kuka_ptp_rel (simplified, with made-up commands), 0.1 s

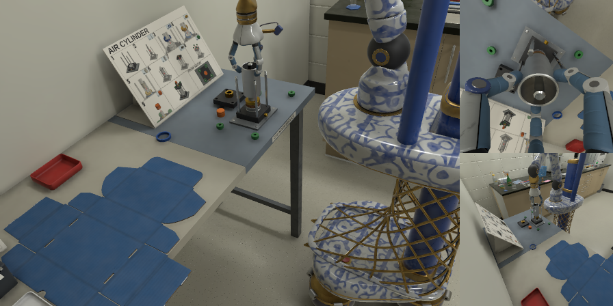R joints 5 13 28 110 -7 59 -66, 435 133 999, 0 0 -100, -3 100 0, 52, tips 0 -31 146, 31 18 146, -30 17 146. Torso joints 506. Base. Camera -215 1106 1580, 49 -62 -61, -82 -56 -10

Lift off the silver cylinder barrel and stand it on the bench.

PTP_REL {A1 0.30, A2 -1.32, A3 0.08, A4 -2.22, A5 0.81, A6 3.36, A7 -0.77}
GRIP(37.1)
